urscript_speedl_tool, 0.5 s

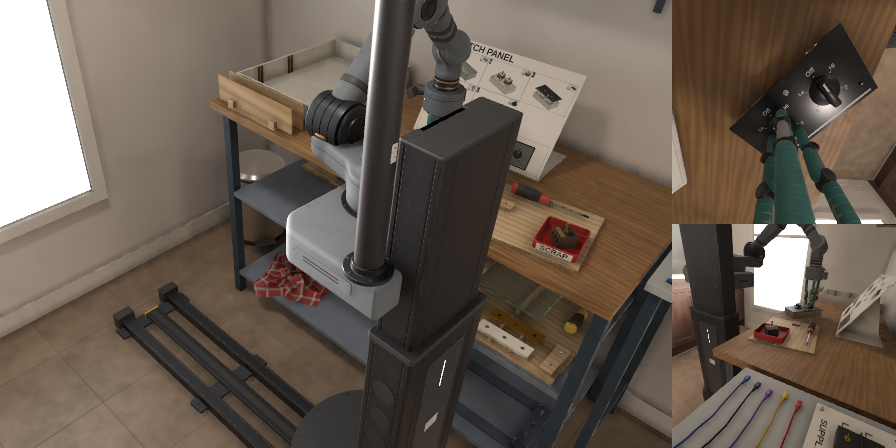R 302 816 1408, 0 100 0, 17 0 -98, 34. Base. Camera 1745, 3 60 80, 100 -5 0

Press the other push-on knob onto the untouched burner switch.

speedl(in_tool([0.000, 0.000, -0.074, 0.00, 0.00, 0.00]), a=5)
rq_move(152)
set_base([0.000, 0.000, 0.000])
